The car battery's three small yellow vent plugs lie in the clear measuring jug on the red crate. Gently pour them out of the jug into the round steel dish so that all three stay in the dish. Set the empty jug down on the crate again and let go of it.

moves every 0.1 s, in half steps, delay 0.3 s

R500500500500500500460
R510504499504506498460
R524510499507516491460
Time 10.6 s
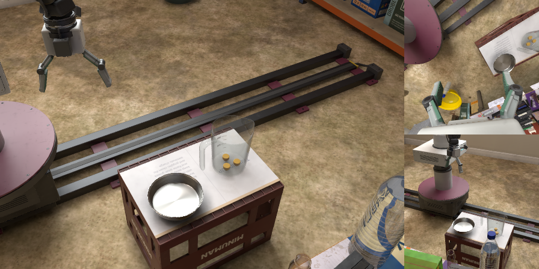C544 R432648441503600493599498513126e371490468

R548520498514532484460
R570528497522548479460
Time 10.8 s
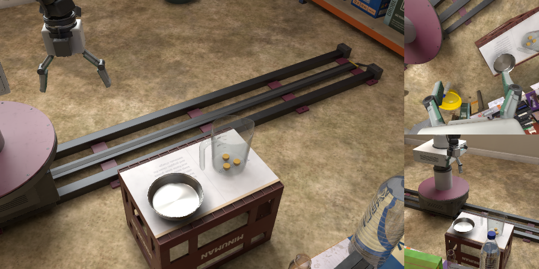C544 R432648441503600493599498513120e371490468

R598540494531562476463
R620550491539572473500
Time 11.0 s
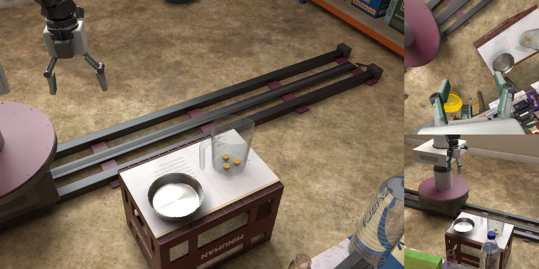C544 R434649441505600495600495508094e372491468

R636560491543576474500
R642564492545576476500
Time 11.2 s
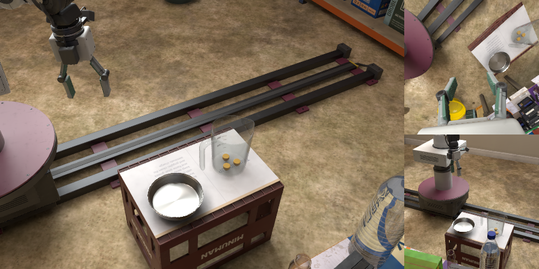C544 R441652441512599500599488492065e376493465

R646568494546572480500
R647572496546566482500
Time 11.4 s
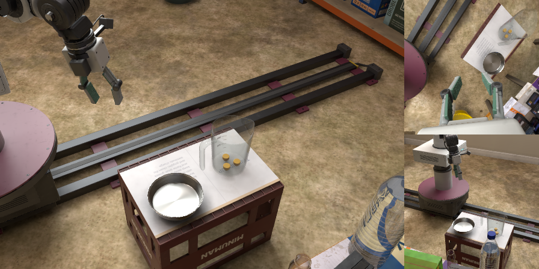C544 R451656440520598508594483470050e383497461

R641576499545560486500
R633580503541554489500
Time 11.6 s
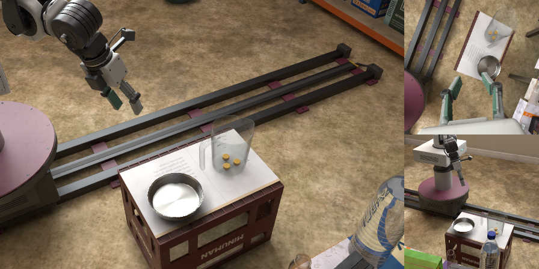C544 R464662440530594515583482447050e393503455

R614578508533542492500
R594574510524528495500
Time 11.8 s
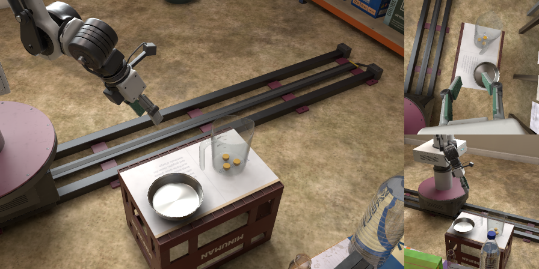C544 R476668439538590521570487430050e402511450

R568562512514516496500
R548550512
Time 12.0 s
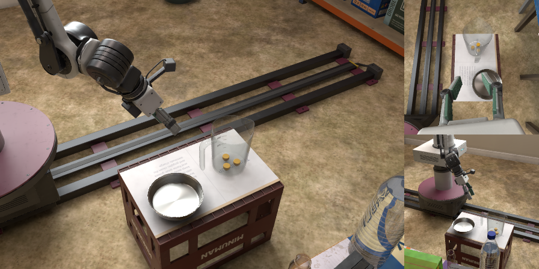C544 R487675439544586525558494419050e410520447

R528534511
hold
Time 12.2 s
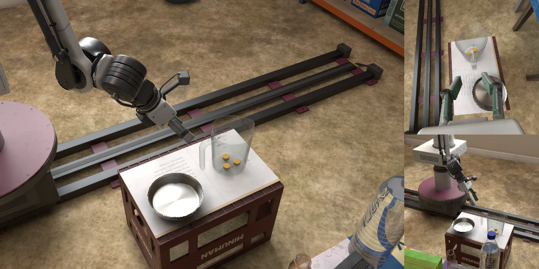C544 R495681440547584527551499414050e417528445

hold
hold
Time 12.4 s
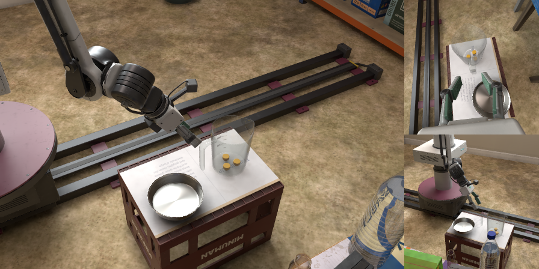C544 R499686441548583528550500413050e421534445

hold
hold
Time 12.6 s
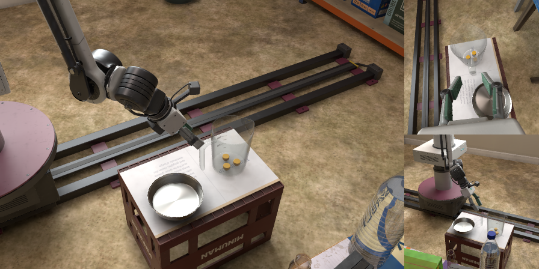C544 R500687442548583528550500413050e422536445

hold
R508510503
R519520508
R528532513
R530538514
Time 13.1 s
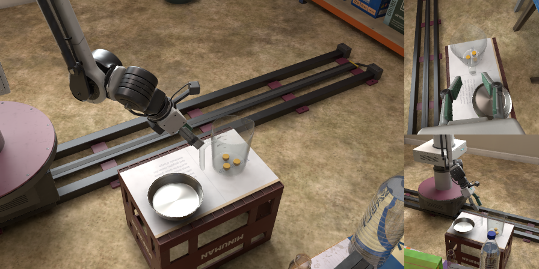C544 R500687442548583528550500413050e422536445

R526538513
R522534511500500500493
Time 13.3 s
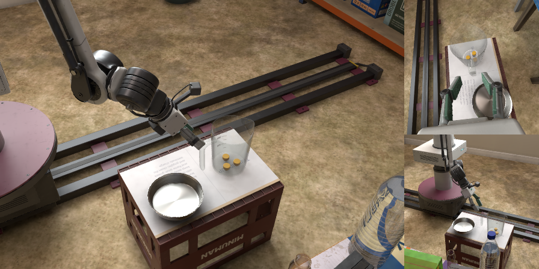C544 R501688442548583528550500413050e423537445

R515524508
R511518507
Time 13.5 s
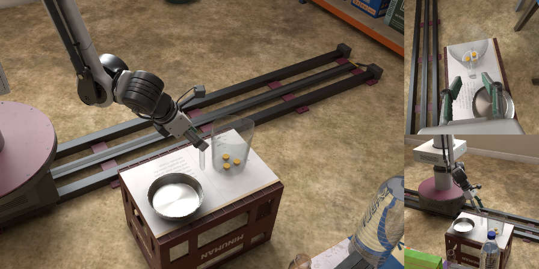C544 R504691443548583528550500413050e426540445

R506510503
hold
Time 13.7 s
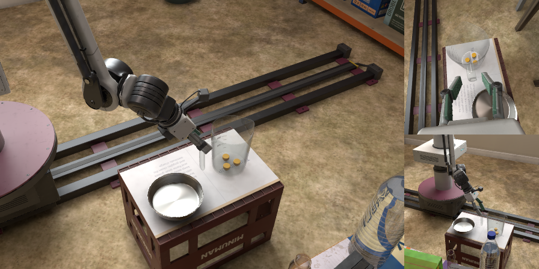C544 R506695444548583528550500413049e428543446

hold
R500502500500500500460
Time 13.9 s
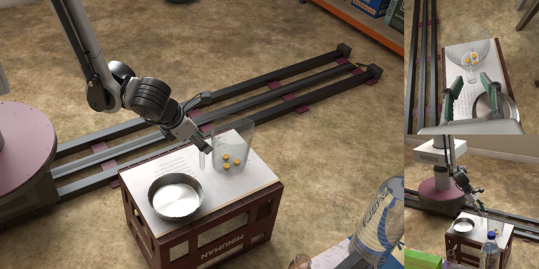C544 R507696445548583528550500413043e429545446

R500502500500500500460
R500500500500500500460
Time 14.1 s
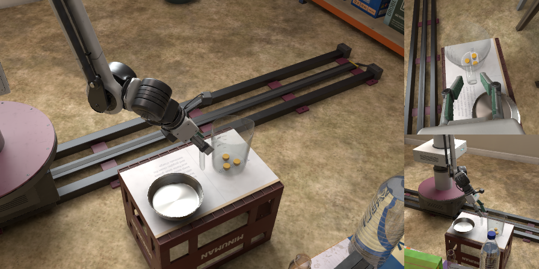C544 R507697445548583528550500413043e429546446

hold
hold
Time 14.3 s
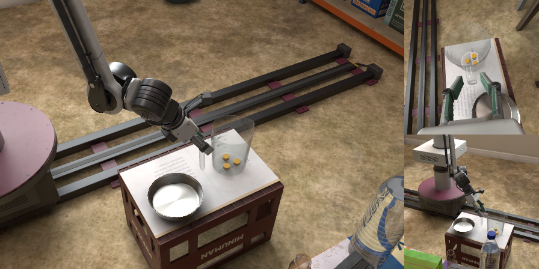C544 R507697445548583528550500413040e429546446

hold
hold
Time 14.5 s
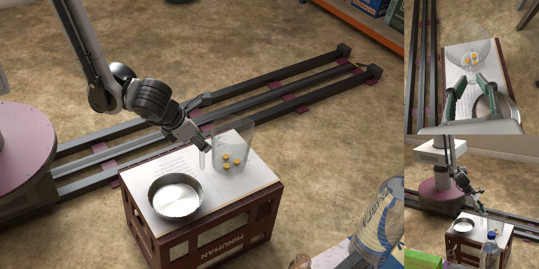C544 R507697445548583528550500413023e429546446

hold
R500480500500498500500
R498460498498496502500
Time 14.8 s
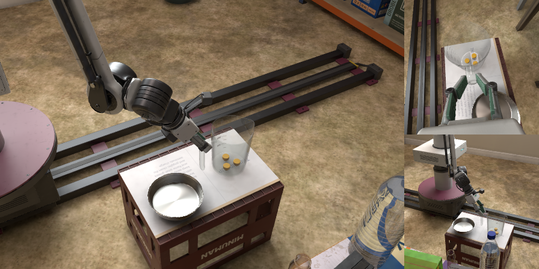C544 R507697445548583528550500413023e429546446

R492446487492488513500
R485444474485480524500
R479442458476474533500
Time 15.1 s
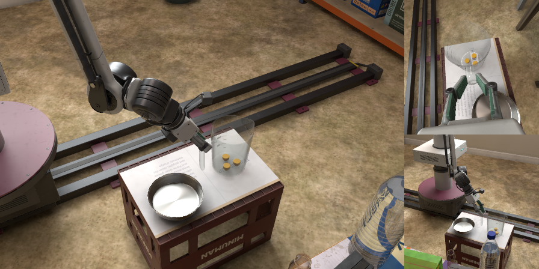C544 R507697445548583528550500413023e429545446

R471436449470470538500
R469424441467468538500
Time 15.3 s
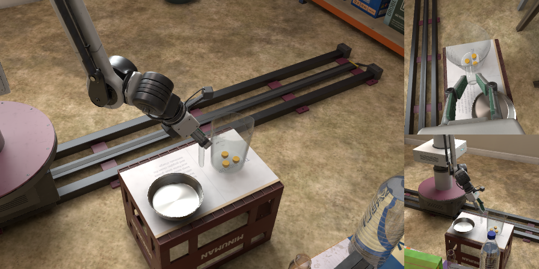C544 R507692445545585528552500415023e427541447

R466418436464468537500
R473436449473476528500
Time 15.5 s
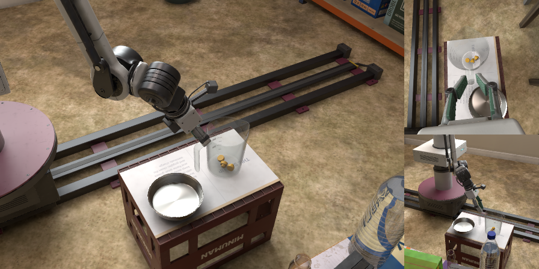C544 R506688442538589526557500418023e424536448

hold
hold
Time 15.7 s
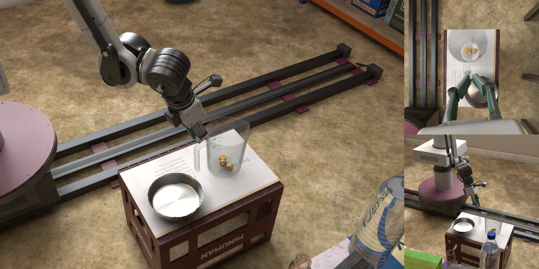C544 R503681437522595520566500425001e421530450

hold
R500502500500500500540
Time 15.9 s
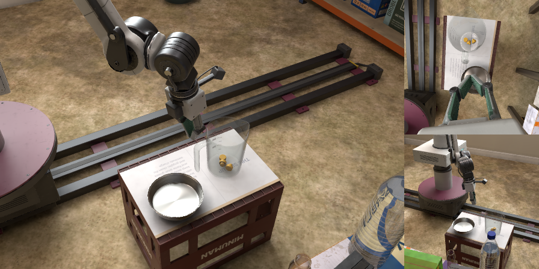C544 R500676432514598514571500430000e418526452

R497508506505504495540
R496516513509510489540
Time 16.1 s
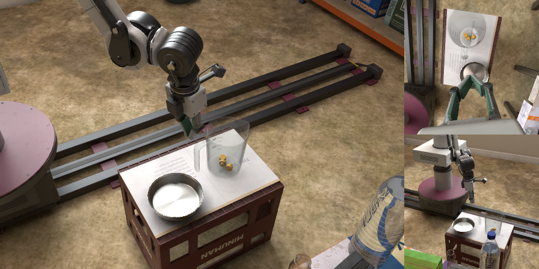C544 R499673430509599510573500432000e417525452

R491526523516518480538
R490536532519524473500
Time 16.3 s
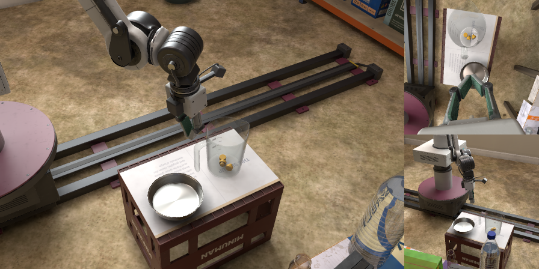C544 R499673430509599510573500432001e417525452

R490544535524528469500
R493548537526530467500
